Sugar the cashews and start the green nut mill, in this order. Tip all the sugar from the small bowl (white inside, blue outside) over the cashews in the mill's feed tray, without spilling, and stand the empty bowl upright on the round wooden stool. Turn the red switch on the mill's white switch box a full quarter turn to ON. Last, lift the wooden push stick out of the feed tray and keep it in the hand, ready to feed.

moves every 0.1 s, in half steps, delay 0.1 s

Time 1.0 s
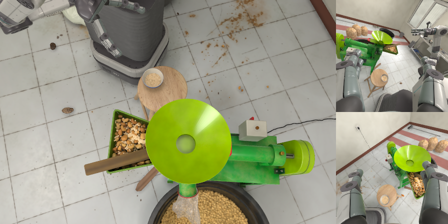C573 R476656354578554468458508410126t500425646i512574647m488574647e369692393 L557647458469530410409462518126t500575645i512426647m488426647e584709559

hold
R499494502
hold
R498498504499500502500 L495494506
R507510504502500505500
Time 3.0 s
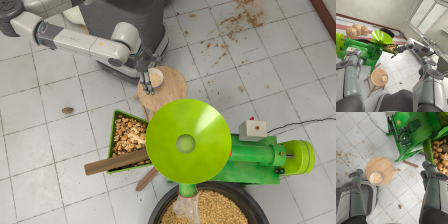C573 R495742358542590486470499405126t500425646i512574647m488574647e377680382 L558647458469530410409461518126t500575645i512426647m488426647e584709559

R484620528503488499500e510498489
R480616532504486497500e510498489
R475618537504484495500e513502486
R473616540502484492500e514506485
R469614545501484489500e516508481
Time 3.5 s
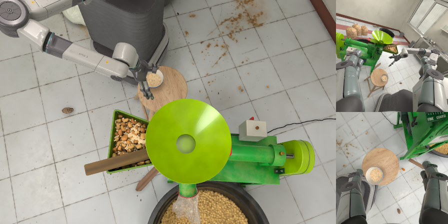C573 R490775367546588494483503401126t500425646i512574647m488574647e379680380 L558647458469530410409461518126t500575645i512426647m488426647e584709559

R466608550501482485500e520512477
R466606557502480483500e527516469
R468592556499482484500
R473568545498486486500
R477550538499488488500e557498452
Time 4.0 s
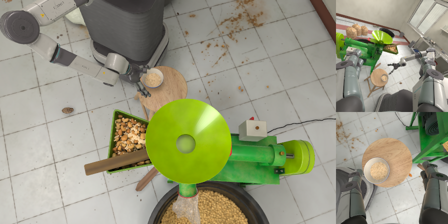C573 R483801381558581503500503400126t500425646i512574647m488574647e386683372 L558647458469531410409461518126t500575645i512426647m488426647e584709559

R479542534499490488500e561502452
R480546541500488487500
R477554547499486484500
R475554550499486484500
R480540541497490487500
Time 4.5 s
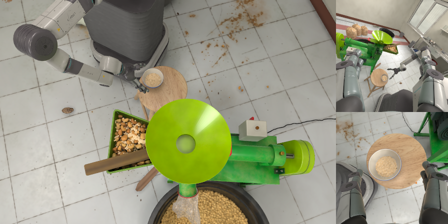C573 R477815392568573510512502401126t500425646i512574647m488574647e399691362 L558647458469530410409461518126t500575645i512426647m488426647e584709559

R487522527497494492500
R493508514
R498500504500498500500
hold
hold
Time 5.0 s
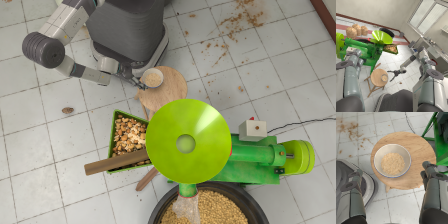C573 R476818396570571511515500401126t500425646i512574647m488574647e401694360 L558647458469530410409461518126t500575645i512426647m488426647e584709559

R505504503
R513514504
R524526505
R532534507
R534536508
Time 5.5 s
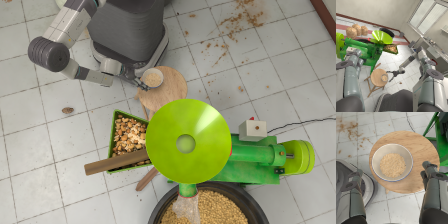C573 R481824396570571511516501401126t500425646i512574647m488574647e406701358 L558647458469530410409461518126t500575645i512426647m488426647e584709559

R530534506
R526526506
R522520504
R516512503
R509506504
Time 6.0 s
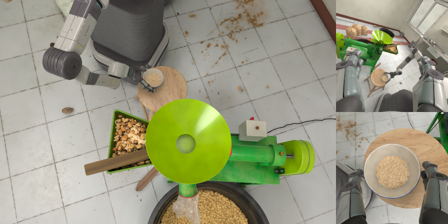C573 R488831397570571511515500401126t500425646i512574647m488574647e412710356 L558647458469530410409461518126t500575645i512426647m488426647e584709559

R504502502
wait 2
Rt500503500i500498500m500498500
Rt500508500i500492500m500492500
Rt500512500i500488500m500488500
Rt500511500i500489500m500489500
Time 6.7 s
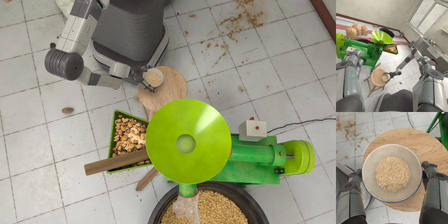C573 R488832397570571511515500401121t500430646i512568647m488568647e413710356 L558647458469530410409461518126t500575645i512426647m488426647e584709559

Rt500508499i500489499m500489499
Rt500500501i500499501m500497501
Rt500511504i500492503m500490503
Rt500523505i500485504m500483504
Rt500527504i500481503m500479503
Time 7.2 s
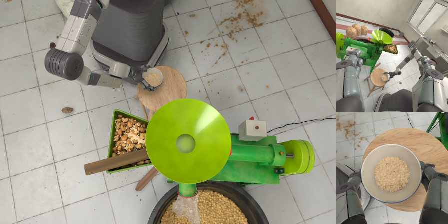C573 R488832397570571511515500401111t500435646i512563647m488564647e413710356 L558647458469530410409461518126t500575645i512426647m488426647e584709559

Rt500527502i500478502m500476502
Ri500477501
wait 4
R499494502
hold
hold
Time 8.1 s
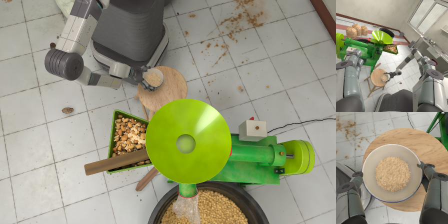C573 R488832397570571511515500401108t500437646i512562647m488563647e413710356 L558647458469530410409461518126t500575645i512426647m488426647e584709559

hold
R499488502
R499478502
R499464502
R500448500498502499500
R503434490498504499500
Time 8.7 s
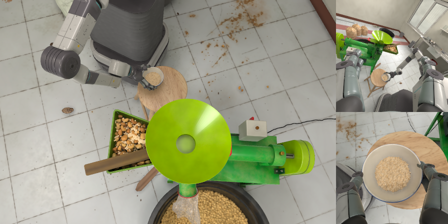C573 R488825397570571510515500401108t500437646i512562647m488563647e409705357 L558647458469530410409461518126t500575645i512426647m488426647e584709559

R504422482500508500500
R507414468501512498500
R510410458501516498500e446434529
R510406447500520500500e441434538
R511406441500522500500e443438543
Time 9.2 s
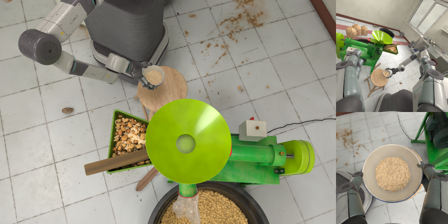C573 R490804387570571502502500400108t500437646i512562647m488563647e396688364 L558647458469530410409461518126t500575645i512426647m488426647e584709559

R507406436498520499500
R503406435499520497500
R500402431501520498500
R496406431500520500500e429486577
R489406428498520499500e425508585
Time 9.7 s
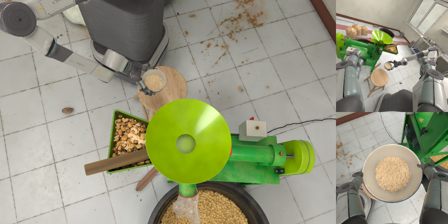C573 R491779369569571488483500401108t500437646i512562647m488563647e380675381 L558647458469530410409461518126t500575645i512426647m488426647e584709559

R483410429501518498500e444510573
R481410426501518498500e459502560
R477414424498518499500e473496547
R472418421498518499500e480496541
R466424423500516500500e487496531
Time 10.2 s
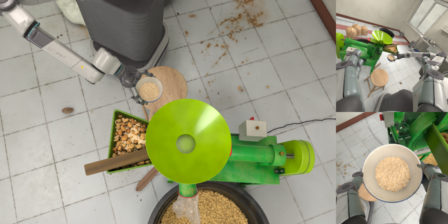C573 R485757349567571477467500405108t500437646i512562647m488563647e368676399 L558647458469530410409461518126t500575645i512426647m488426647e584709559

R461426421500518500500e489498528
R457428419498518499500e488508521
R450438420498518499500e490512515
R449444422498516499500
R455456433498514499500
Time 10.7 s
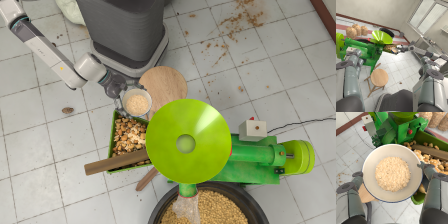C573 R472741327563571467453500412108t500437646i512562647m488563647e365678405 L558647458469530410409461518126t500575645i512426647m488426647e584709559

R463464448500510500500
R474476467500508500500
R484482479
R491490491
hold
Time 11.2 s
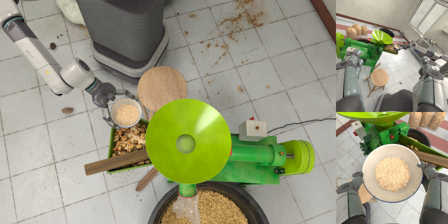C573 R466736318561571464448500414108t500437646i512562647m488563647e365678405 L558647458469530410409461518126t500575645i512426647m488426647e584709559

hold
hold
R498494504
hold
R498494504
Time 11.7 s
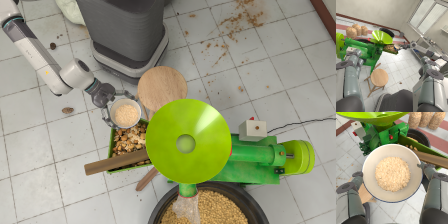C573 R466736318561571464448500414108t500437646i512562647m488563647e365678406 L558647458469530410409461518126t500575645i512426647m488426647e584709559

hold
R498494504
hold
R498494504
hold
R501494503504504502500
R503496504510506503500
R505496503520510505500
R506496501529516505500
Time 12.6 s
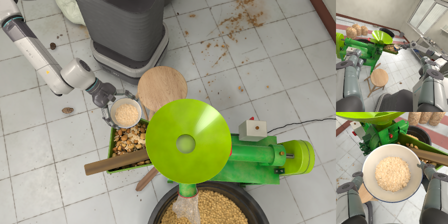C573 R467736318558574467444506417108t500437646i512562647m488563647e367674403 L558647458469530410409461518126t500575645i512426647m488426647e584709559

R508498502537522507500
R511498501541524507500
R513498497544524506500
R512498495545524504500
R512500495544524501500
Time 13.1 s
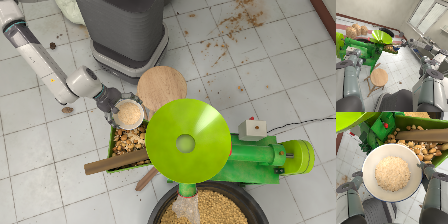C573 R470737318549586487428531438108t500437646i512562647m488563647e375666391 L558647458469530410409461518126t500575645i512426647m488426647e584709559

R510500494542522501500
R508500493538522499500
R507500490538522496500
R505500489536520495500t500524502i500477502m500475502
R505502489532518494500
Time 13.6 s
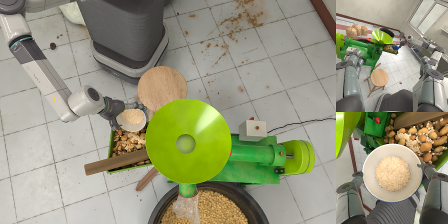C573 R472739315551586508420551469108t500438646i512562647m488563647e382668381 L558647458469530410409461518126t500575645i512426647m488426647e584709559

R505500489529516494500
R503498490528516494500
R500496491523514494500
R499494493521512493500
R499492493521510494500
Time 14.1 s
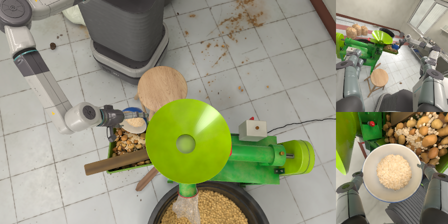C573 R473739312559578521421561494108t500438646i512562647m488563647e385672376 L558647458469530410409461518126t500575645i512426647m488426647e584709559

R497494492521512494500
R499496493519512494500
R499494493517512493500
R497494492518512491500
R495494491518510491500
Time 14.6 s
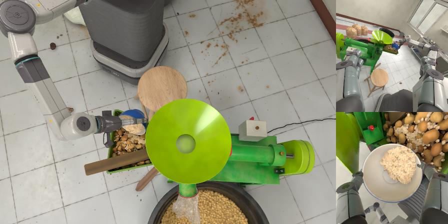C573 R473739310566570527426565514108t500438646i512562647m488563647e387675373 L558647458469530410409461518126t500575645i512426647m488426647e584709559

R495494493518510491500
R495496493518512491500
R496496494519512489500
R496496494519510489500t500527501m500476501
R495494493518510491500
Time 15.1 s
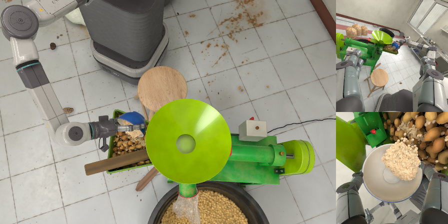C573 R472739307575558531434568532108t500438646i512562647m488563647e388679372 L558647458469530410409461518126t500575645i512426647m488426647e584709559

R493492492518512491500
R493492492517512488500
R493490492517512488500
R492490494517512488500
R494492495517510488500
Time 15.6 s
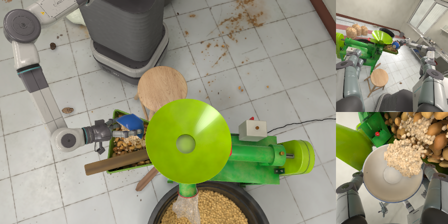C573 R471738305584545531445568549108t500439646i512563647m488564646e388681371 L558647458469530410409461518126t500575645i512426647m488426647e584709559

R494492495515510487500
R492492494515512487500
R489492495516512486500
R490492497516510486500
R491494496516510486500
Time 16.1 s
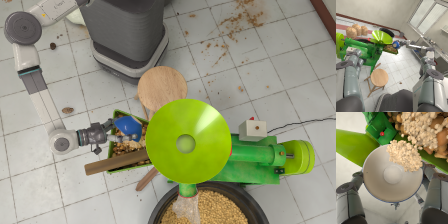C573 R469736302591530528460565564108t500439646i512563647m488564646e387683371 L558647458469530410409461518126t500575645i512426647m488426647e584709559

R491494496513512486500
R491494496514512485500
R490494497517512484500
R488496497518514482500e495518502
R488496497516514481500
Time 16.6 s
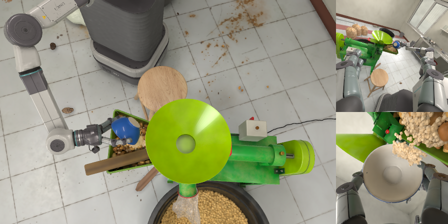C573 R467736301597512520477560577108t500439646i512563647m488564646e386685372 L558647458469530410409461518126t500575645i512426647m488426647e584709559

R487496498516514481500
R487498500516514481500
R487498500514514480500
R491496500511510483500
R493496501508508488500
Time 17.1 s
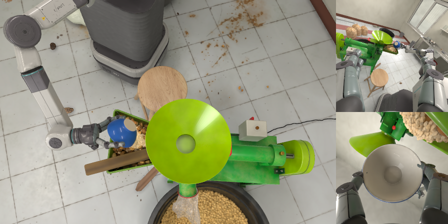C573 R464736299599493508496552585108t500439646i512563647m488564646e384688373 L558647458469530410409461518126t500575645i512426647m488426647e584709559

R496496503506506492500
hold
R499496502
hold
hold
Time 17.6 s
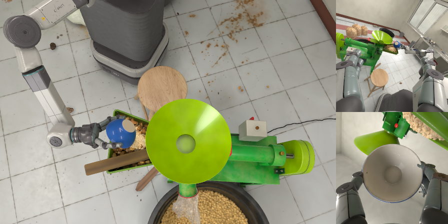C573 R463736299599490506500550587108t500439646i512563647m488564646e384688373 L558647458469530410409461518126t500575645i512426647m488426647e584709559

hold
hold
hold
hold
hold
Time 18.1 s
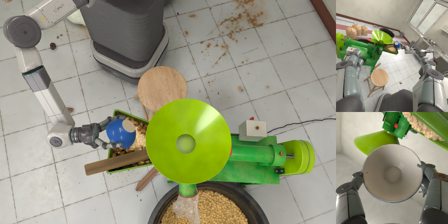C573 R463736299599490506500550587108t500439646i512563647m488564646e384688373 L558647458469530410409461518126t500575645i512426647m488426647e584709559

hold
hold
hold
hold
hold
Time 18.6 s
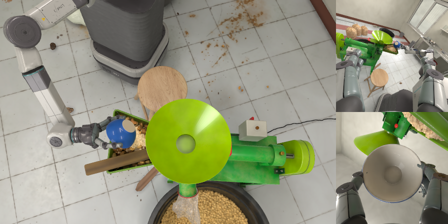C573 R463736299599490506500550587108t500439646i512563647m488564646e384688373 L558647458469530410409461518126t500575645i512426647m488426647e584709559

hold
hold
hold
hold
hold
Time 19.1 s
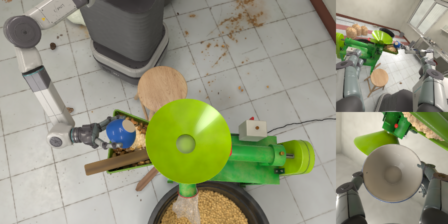C573 R463736299599490506500550587108t500439646i512563647m488564646e384688373 L558647458469530410409461518126t500575645i512426647m488426647e584709559

hold
hold
hold
hold
hold
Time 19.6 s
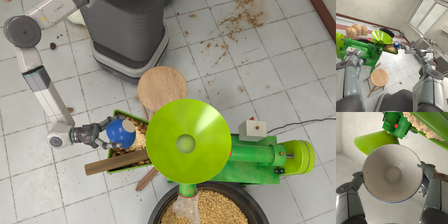C573 R463736299599490506500550587108t500439646i512563647m488564646e384688373 L558647458469530410409461518126t500575645i512426647m488426647e584709559

hold
hold
hold
hold
hold
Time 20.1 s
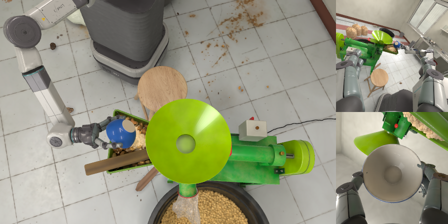C573 R463736299599490506500550587108t500439646i512563647m488564646e384688373 L558647458469530410409461518126t500575645i512426647m488426647e584709559

hold
hold
hold
hold
hold
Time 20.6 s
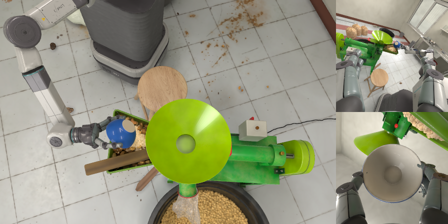C573 R463736299599490506500550587108t500439646i512563647m488564646e384688373 L558647458469530410409461518126t500575645i512426647m488426647e584709559

hold
hold
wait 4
R500494504
R500492509496496505500
R501488516488492510500
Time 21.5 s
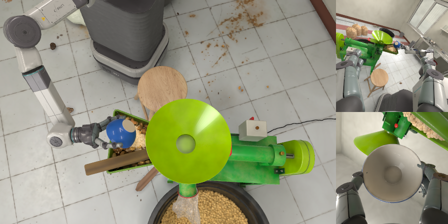C573 R464736300599491507499551586108t500439646i512563647m488564646e384688374 L558647458469530410409461518126t500575645i512426647m488426647e584709559

R503482530478486518500
R507478544470480525500
R510474556464474533500
R511472563456470539500
R512474566456470541500
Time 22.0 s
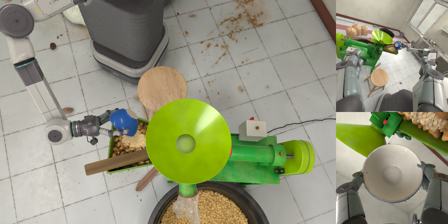C573 R466732312595522524468568566108t500439646i512563647m488564646e380678379 L558647458469530410409461518126t500575645i512426647m488426647e584709559

R512478566455468538500
R516488568452470534500
R519504570450472529500
R524528574447476516500
R528550574444478506500
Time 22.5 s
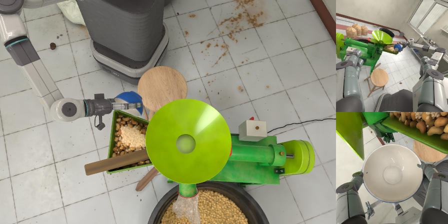C573 R471734329576560527435573521108t500439646i512563647m488564646e377666389 L558647458469530410409461518126t500575645i512426647m488426647e584709559

R534572577441478498500
R535586578439478492500
R537592574441478493500
R538594572442478496500
R537598574442478500500
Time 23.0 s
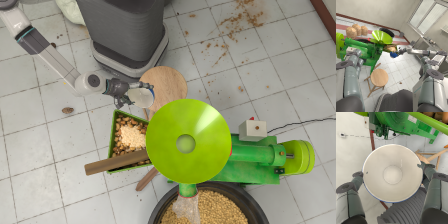C573 R482758348573568506438571466108t500439646i512563647m488564646e371674394 L558647458469530410409461518126t500575645i512426647m488426647e584709559

R534596570445480504500
R535594569448482506500
R535598569451482509500
R532596567453482510500
R532600571454482511500
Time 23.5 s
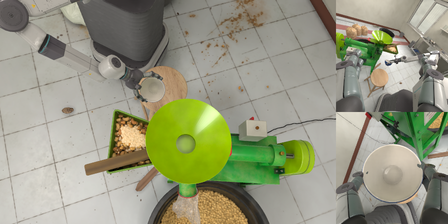C573 R492785365569571486444540428108t500439646i512563647m488564646e380682378 L558647458469531410409461518126t500575645i512426647m488426647e584709559

R529598572459486511500
R528600574463488511500
R525598572467490513500
R521594571470492512500
R516588559476494508500
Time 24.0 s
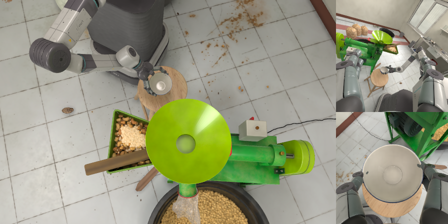C573 R500812384564571470450508414108t500439646i512562647m488564646e410706356 L558647458469531410409461518126t500575645i512426647m488426647e584709559

R511576541484496505500e584588492
R507566526491498505500
R504552511
R498538504
R499524502500500500500
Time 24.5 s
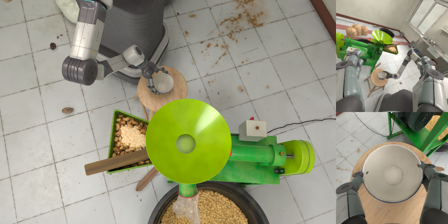C573 R502829389562571466452500412108t500439646i512562647m488564646e425722356 L558647458469530410409461518126t500575645i512426647m488426647e584709559

R500512500
R499504502
hold
R497498501t500520502i500482502m500481503
Rt500507501i500494501m500494501
Rt500499500i500501500m500501500
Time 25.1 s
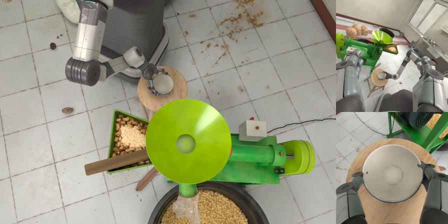C573 R502832389562571466452500412109t500438646i512563647m488564646e426724356 L558647458469530410409461518126t500575645i512426647m488426647e584709559

Rt500499500i500501500m500501500
Rt500499500i500501500m500502500
R500496500t500498500i500502500m500502500
Rt500495501i500505501m500505501
Rt500489500i500509500m500507501
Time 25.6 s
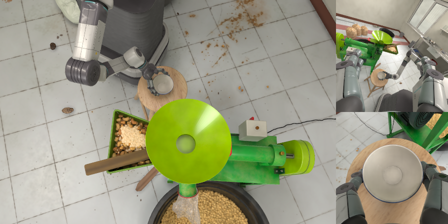C573 R502831389562571466452500412117t500434646i512568647m488569646e426724356 L558647458469530410409461518126t500575645i512426647m488426647e584709559

Rt500490500
Rt500493499
Rt500499500
Rt500501500i500499500
Ri500499500
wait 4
R500498500
hold
hold
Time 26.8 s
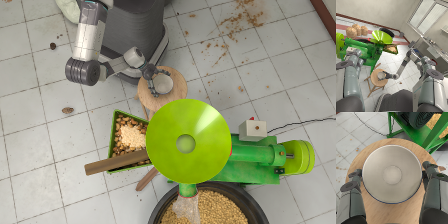C573 R503832389562571466452500412126t500425646i512574646m488574647e426724356 L558647458469530410409461518126t500575645i512426647m488426647e584709559

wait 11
R494492504
R490484506
R482474509
R473462514
R466446519
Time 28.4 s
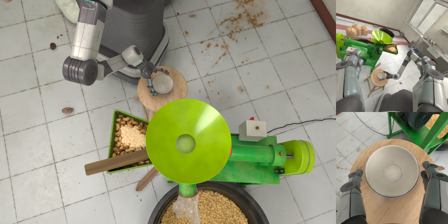C573 R499827391562571466452500412126t500425646i512574646m488574647e422721356 L558647458469530410409461518126t500575645i512426647m488426647e584709559

R469436518501502498500
R488436510504508497500
R518444500505512498500t500503500i500497500m500497500
R557458484508518497500t500508500i500491500m500492500
R587472469510526494500t500512500i500488500m500489500
